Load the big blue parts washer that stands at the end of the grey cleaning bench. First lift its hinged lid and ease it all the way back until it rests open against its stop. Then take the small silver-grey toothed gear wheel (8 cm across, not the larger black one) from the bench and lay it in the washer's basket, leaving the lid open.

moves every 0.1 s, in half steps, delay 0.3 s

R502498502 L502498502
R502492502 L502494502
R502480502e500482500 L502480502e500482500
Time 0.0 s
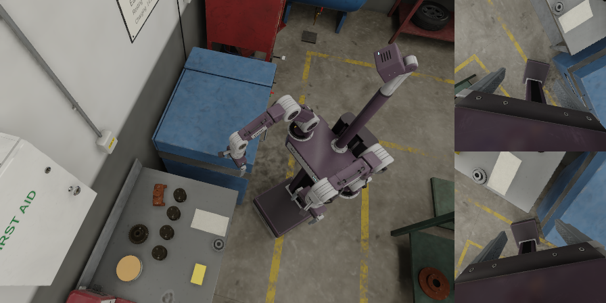C563 R517817393500600500449500586110e570730424 L587780325500600500449500586110e641716358

R502462500e500464500 L502462502e500464500
R502450500e500456500 L502450502e500456500
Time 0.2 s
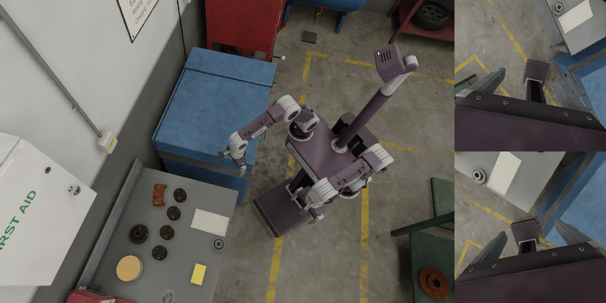C563 R517817393500600500449500586110e570730424 L587780325500600500449500586110e641716358

R504448502e500456500 L504448502e498458498
R504452502e500458500 L504452502e498458498
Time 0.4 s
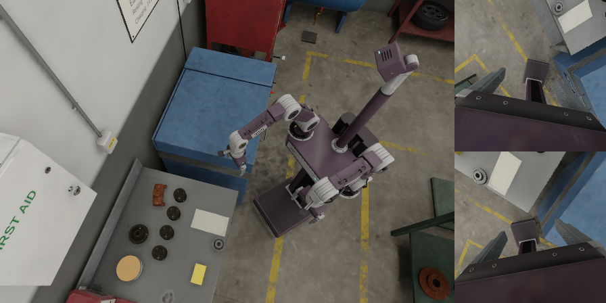C563 R517814393500600500449500586110e570729424 L586777325500600500449500586110e641714358

R502462502e498460498 L502462502e500458500
R502478502e496468498 L502478502e500464500
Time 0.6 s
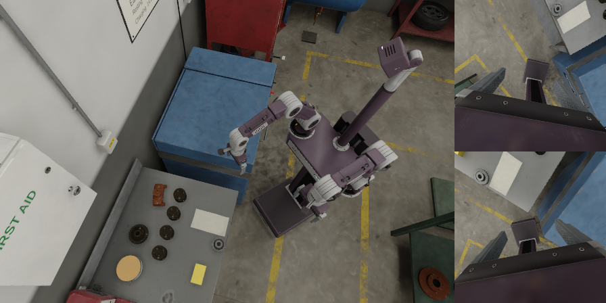C563 R517809393500600500449500586110e570724424 L587771326500600500449500586110e641709358

hold
hold
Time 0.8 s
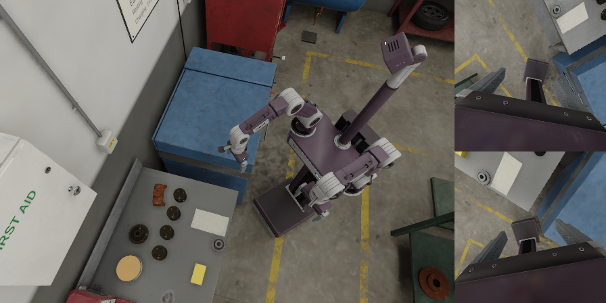C563 R517804393500600500449500586110e570719425 L587766326500600500449500586110e641705358

hold
hold
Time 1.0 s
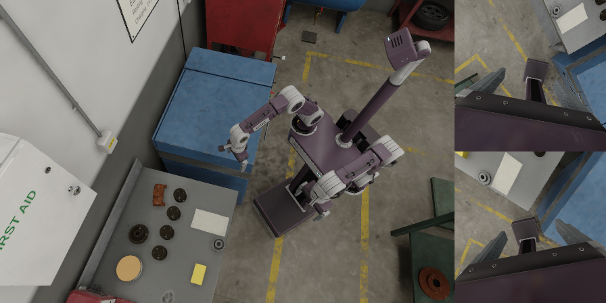C563 R517802393500600500449500586110e570715424 L587765326500600500449500586110e641701358

R502496502
R503500506500502500500
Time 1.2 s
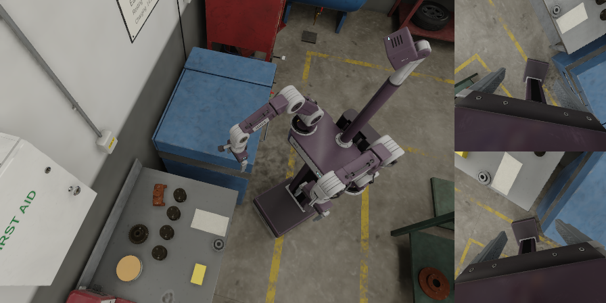C563 R517802393500600500449500586110e570715424 L587765325500600500449500586110e641700358

R506506515498506496500
R507514529497512492500
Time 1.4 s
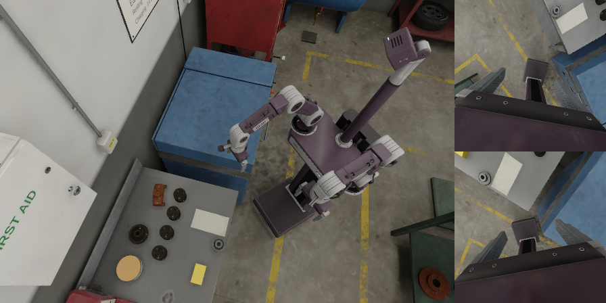C563 R517802393500600500449500586110e570715424 L587765325500600500449500586110e641700358

R509522543497516488500
R513530557494522487500
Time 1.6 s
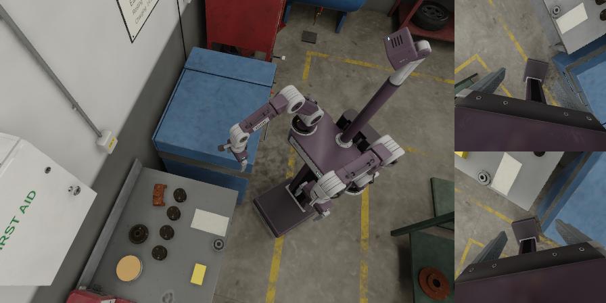C563 R517803394501600500450500587110e570715424 L587765325500600500449500586110e642700358

R518538570494528483500
R521540578494530481500 L502498502
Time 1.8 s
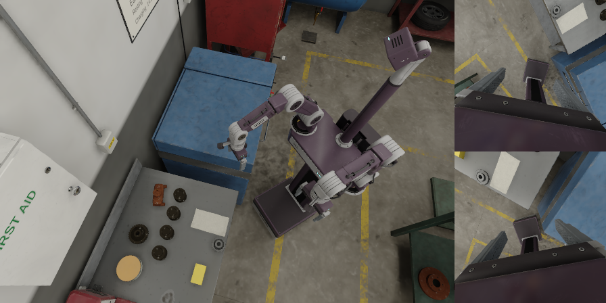C563 R518804396503600499453502588110e569715426 L587765325500600500449500586110e641700358

R523542580494532483500
R525542578494532483500
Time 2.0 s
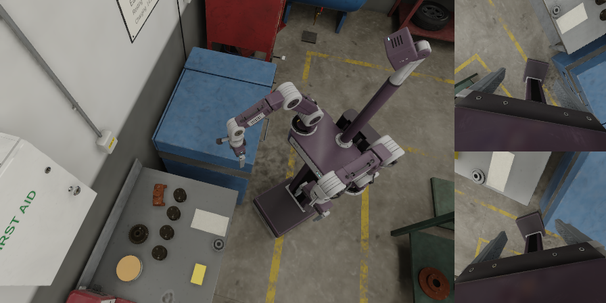C563 R519808404509599496463508593110e567715429 L587765325500600500449500586110e641700358

R527542575494532483500
R529542577494532485493
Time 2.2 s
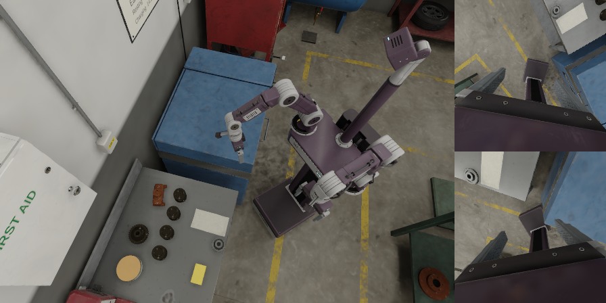C563 R521812410515599493471511595110e565716433 L587765325500600500449500586110e641700358

R531542577494534485500
R533542575492534485486
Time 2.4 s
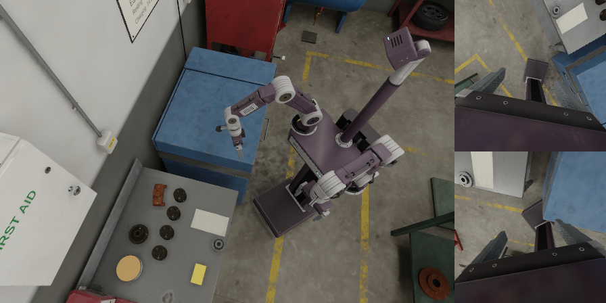C563 R524818421521597487487516598110e563716438 L587765326500600500449500586110e641700358

R533542575492534487500
R535542575495534489492
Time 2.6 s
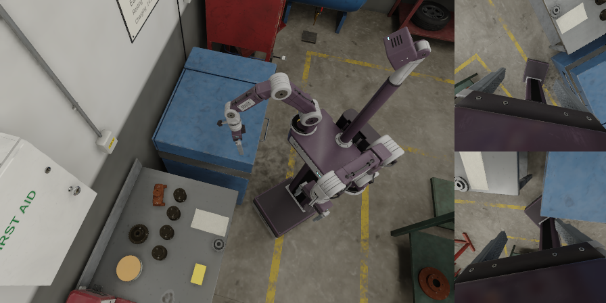C563 R527823429525595481501519598110e560718443 L586765325500600500449500586110e641700358

R539540574495534489500
R540540572495534489491
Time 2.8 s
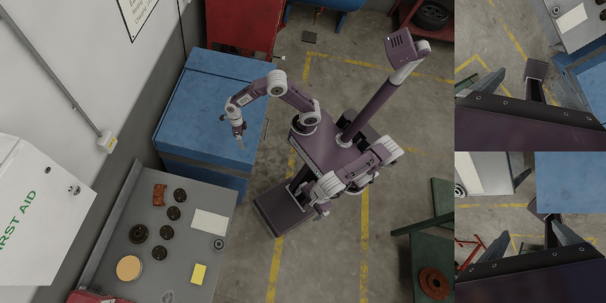C563 R529826435527593476511522597096e558720450 L586765325500600500449500586110e641700358

R542540572495534491500
R544540569495534491492
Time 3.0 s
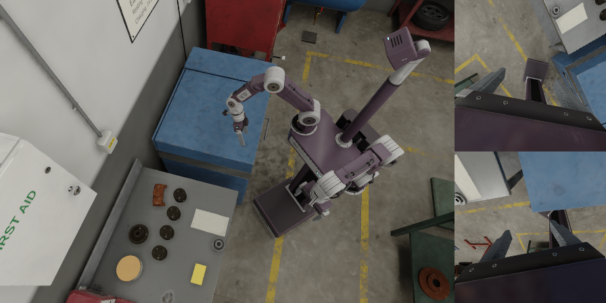C563 R534832445528591468528524593088e557722457 L586765326500600500449500586110e641700358

R544540567493536493500
R546540567495536493493
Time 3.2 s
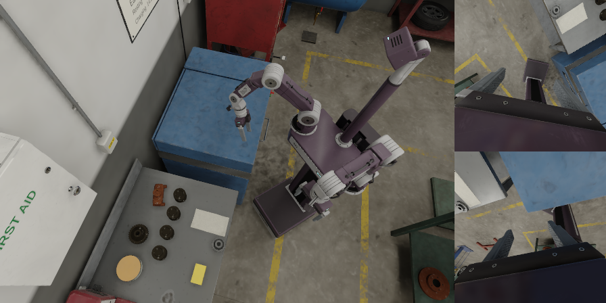C563 R538837453527588462541525588079e556725464 L586765326500600500449500586110e641700358

R548538565495536494500
R549538563495536494494
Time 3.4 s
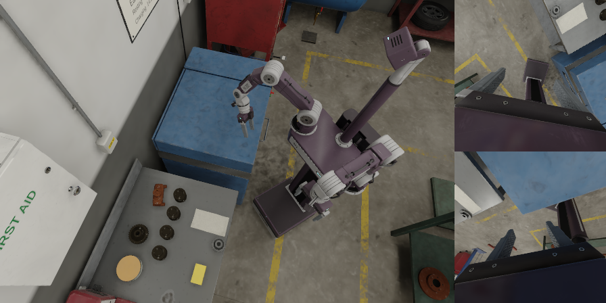C563 R542841460524586456553526581071e557728472 L586765326500600500449500586110e641700358

R551538561495536494500
R553538560498536496497
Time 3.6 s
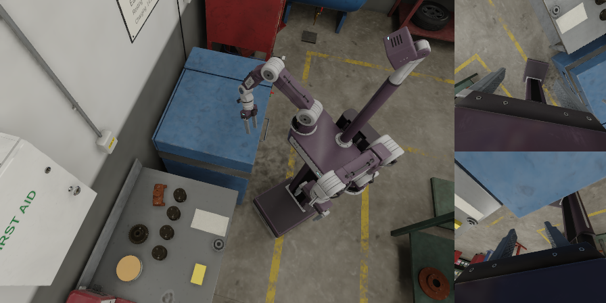C563 R547846467520585451564527572064e559732481 L586765326500600500449500586110e641700358

R553538558498536498500
R555538556498536498500
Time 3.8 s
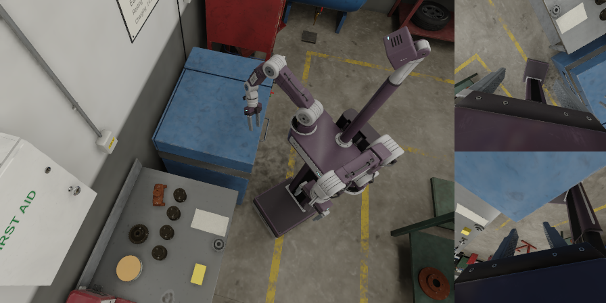C563 R552850474514583446574527561058e562735490 L586765326500600500449500586110e641700358

R555538556500536498500
R555536556500536498500
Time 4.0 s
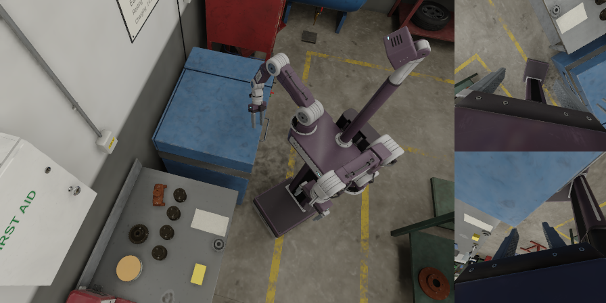C563 R558854481507582443582527550055e568739498 L587765326500600500449500586110e641700358

R554536552500536500500
R556538552502536500500
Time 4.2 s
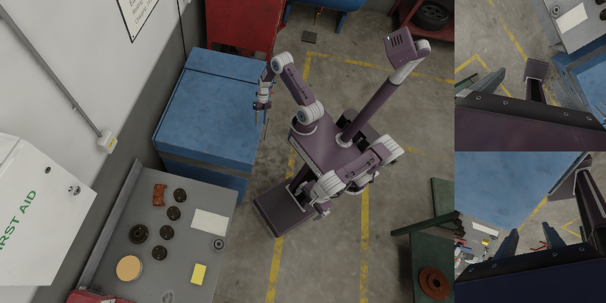C563 R564859487500581441588528537055e574743505 L587765326500600500449500586110e641700358

R556538552502536500500
R556538548502536500500
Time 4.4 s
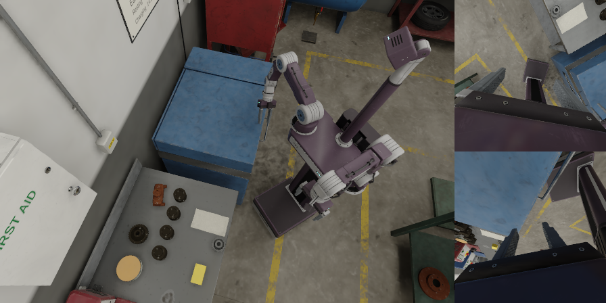C563 R570863493492580441593528525055e582747510 L587765326500600500449500586110e641700358

R556538546504536500500
R553538542504534500500
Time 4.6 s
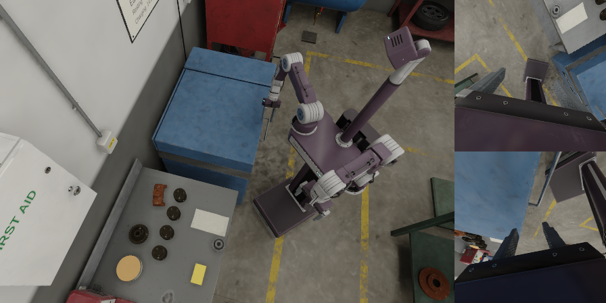C563 R576867498483580443595528511055e591751515 L587765326500600500449500586110e641700358

R544534535504530500500
R533526526504524500500
